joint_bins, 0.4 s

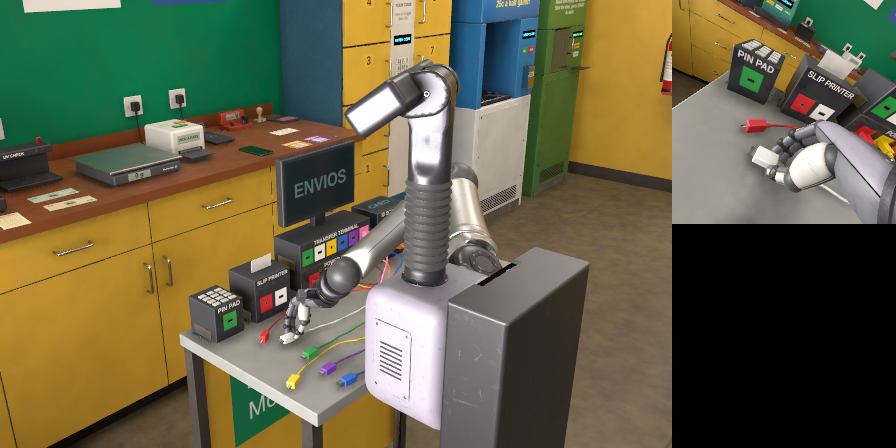R joints 125 51 32 128 36 44 -53, 476 -122 869, 10 33 -94, 95 -30 -1, 11, tips 12 27 104, 20 51 105, 6 49 105, -8 34 53. Torso joints 742. Base. Camera -466 741 1617, 64 -68 -36, -73 -68 -1

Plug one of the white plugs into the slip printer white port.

151 127 123 132 153 125 114 0 128 128 128 127 127 128 127 127 128 128 128 127 128 128 128 128
